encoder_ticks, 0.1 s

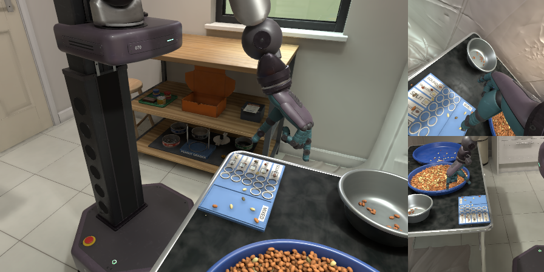R joints 6 49 6 104 -31 0 9, 551 8 152, -16 -14 -98, 94 27 -19, 72, tips 15 -12 123, 15 105 124, 6 44 75, -10 40 66, -21 39 60. Torso joints 749. Base. Camera 713 -513 486, -50 70 -51, 81 59 1
2116,2611,2115,3236,1697,2051,2155,72,15,-12,123,15,105,124,6,44,75,-10,40,66,-21,39,60,749,0,0,2048

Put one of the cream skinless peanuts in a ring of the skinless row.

2251,2626,2184,3284,1636,1976,2099,72,15,-12,123,15,106,124,6,44,75,-9,40,66,-21,39,60,749,0,0,2048
